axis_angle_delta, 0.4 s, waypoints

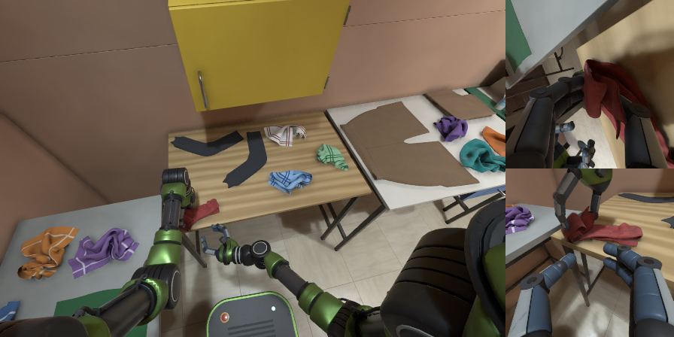R 418 115 815, 75 59 -29, 62 -78 0, 39, tips 0 -29 146, 12 28 147, -12 28 147. L 489 223 815, -52 25 -82, 74 -35 -58, 16, tips 0 17 146, 12 -16 147, -12 -16 147. Base. Head -9 54. Camera 105 -11 1678, 57 -9 -81, -15 -99 0

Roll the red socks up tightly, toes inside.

right position: 0.0 0.0 0.0; gripper: 3.9; thumb: 0.0 0.0 0.0; index: 0.0 0.0 0.0; middle: 0.0 0.0 0.0
left position: 0.9 -0.4 0.0; rotation: -0.44 -0.90 0.00 11.1; gripper: 2.3; thumb: 0.0 0.3 0.0; index: 0.0 -0.4 0.0; middle: 0.0 -0.4 0.0
base: 0.0 0.0 0.0
head: 0.0 -0.1
